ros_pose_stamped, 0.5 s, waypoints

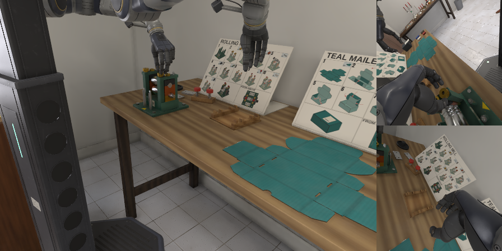R 375 -373 247, 0 0 -100, 94 35 0, 44, tips 15 17 124, 22 76 126, 4 76 126, -13 76 121, -27 78 109. L 379 -7 184, 0 1 -100, 38 93 1, 31, tips 15 -24 125, 24 -70 125, 6 -70 125, -10 -40 66, -21 -39 59. Base. Camera -405 -717 411, 74 54 -41, 59 -81 0
right_pose: {position: {x: 0.3748, y: -0.3734, z: 0.2471}, orientation: {x: 0.570, y: 0.821, z: 0.000, w: 0.001}}
right_gripper: {position: 0.0436}
right_thumb: {thumb_x: 0.0150, thumb_y: 0.0175, thumb_z: 0.1242}
right_index: {index_x: 0.0215, index_y: 0.0760, index_z: 0.1257}
right_middle: {middle_x: 0.0041, middle_y: 0.0761, middle_z: 0.1257}
right_ring: {ring_x: -0.0127, ring_y: 0.0763, ring_z: 0.1212}
right_little: {little_x: -0.0274, little_y: 0.0783, little_z: 0.1090}
left_pose: {position: {x: 0.3785, y: -0.0074, z: 0.1844}, orientation: {x: -0.193, y: -0.981, z: -0.003, w: 0.001}}
left_gripper: {position: 0.0311}
left_thumb: {thumb_x: 0.0152, thumb_y: -0.0236, thumb_z: 0.1246}
left_index: {index_x: 0.0237, index_y: -0.0698, index_z: 0.1255}
left_middle: {middle_x: 0.0065, middle_y: -0.0696, middle_z: 0.1254}
left_ring: {ring_x: -0.0099, ring_y: -0.0402, ring_z: 0.0657}
left_little: {little_x: -0.0214, little_y: -0.0391, little_z: 0.0593}
base: {forward: 0.0000, left: 0.0000, turn_left: 0.000}

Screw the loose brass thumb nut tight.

right_pose: {position: {x: 0.3750, y: -0.3737, z: 0.2469}, orientation: {x: 0.570, y: 0.821, z: 0.000, w: 0.001}}
right_thumb: {thumb_x: 0.0152, thumb_y: 0.0173, thumb_z: 0.1242}
right_index: {index_x: 0.0215, index_y: 0.0767, index_z: 0.1256}
right_middle: {middle_x: 0.0042, middle_y: 0.0762, middle_z: 0.1257}
right_little: {little_x: -0.0274, little_y: 0.0784, little_z: 0.1090}
left_pose: {position: {x: 0.3785, y: -0.0071, z: 0.1839}, orientation: {x: 0.146, y: -0.989, z: -0.001, w: 0.000}}
left_thumb: {thumb_x: 0.0151, thumb_y: -0.0239, thumb_z: 0.1246}
left_index: {index_x: 0.0237, index_y: -0.0697, index_z: 0.1253}
left_middle: {middle_x: 0.0064, middle_y: -0.0698, middle_z: 0.1254}
left_ring: {ring_x: -0.0100, ring_y: -0.0404, ring_z: 0.0658}
left_little: {little_x: -0.0207, little_y: -0.0396, little_z: 0.0585}
